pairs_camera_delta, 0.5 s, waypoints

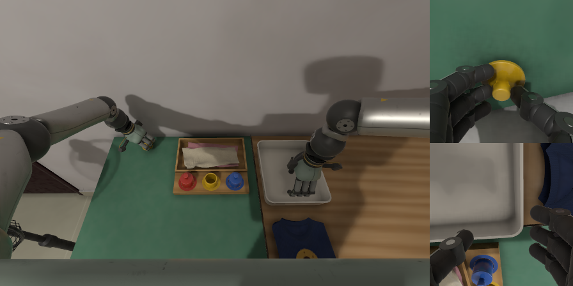R 275 131 673, -1 57 82, 1 82 -57, 59, tips 0 -39 145, 23 38 147, 0 38 146, -23 37 146. L -330 -1 936, 17 39 90, -86 -38 33, 17, tips 0 18 145, 23 -17 146, 0 -17 146, -23 -17 147. Base. Camera 799, 0 -58 -82

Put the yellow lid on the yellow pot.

R: position x=+0 y=+0 z=+0 grip=+1 thumb thumb_x=+0 thumb_y=+0 thumb_z=+0 index index_x=+0 index_y=+0 index_z=+0 middle middle_x=+0 middle_y=+0 middle_z=+0 ring ring_x=+0 ring_y=+0 ring_z=+0 | L: position x=+1 y=+0 z=-1 rotation rx=-0.4 ry=+0.0 rz=+0.6 grip=-17 thumb thumb_x=+0 thumb_y=-5 thumb_z=-2 index index_x=+0 index_y=+3 index_z=-1 middle middle_x=+0 middle_y=+4 middle_z=-1 ring ring_x=+0 ring_y=+3 ring_z=-1 | base forward=+0 left=+0 turn_left=+0.0
